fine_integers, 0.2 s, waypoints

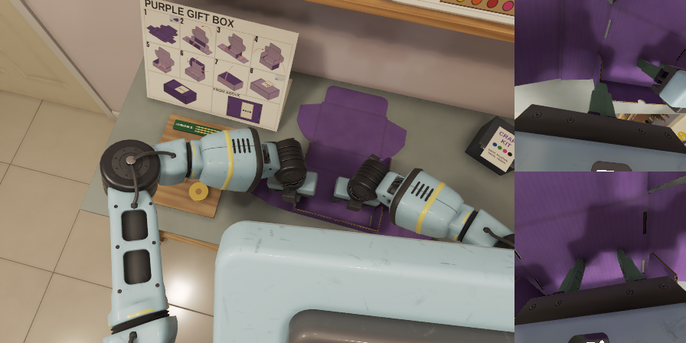R 509 -32 15, 0 0 -100, 3 -100 0, 60. L 463 113 86, -6 -21 -98, 5 -98 21, 0. Base. Camera 214 151 977, 31 8 -95, 27 -96 0
50943,-3191,1480,31405,456,69,5954,46339,11277,8583,29288,612,-914,0,0,0,0

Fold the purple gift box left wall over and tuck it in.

50810,-3345,405,31405,424,-14,5991,46998,11380,11036,29313,623,-1053,0,48,65,-8
